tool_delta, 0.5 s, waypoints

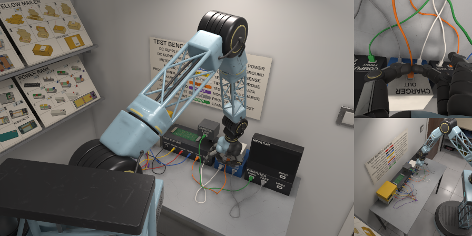R 255 879 1033, 0 98 20, -91 -9 42, 0, tips 0 -14 159, 30 95 176, 0 6 161, -30 94 177. Base. Camera 975, 1 52 86, 100 -2 0

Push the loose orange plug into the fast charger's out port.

R495500498500500500500t500506496i500500500m500490494r500501500 B500500500
